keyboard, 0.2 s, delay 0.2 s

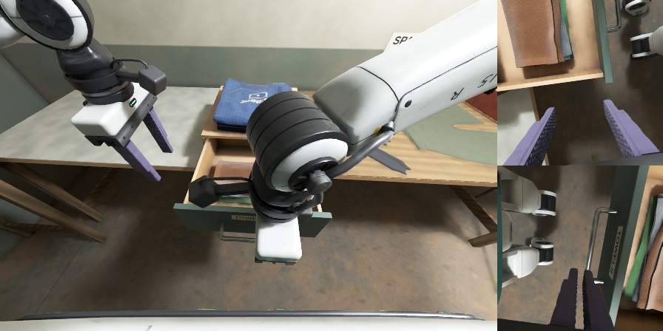R 35 345 113, 0 100 5, 6 -5 100, 9. L -204 280 259, 0 100 9, -7 9 -99, 71. Base. Head 0 49. Camera 1332, 0 75 66, 100 0 0

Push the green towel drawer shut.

R> a8 f25 s3 x9
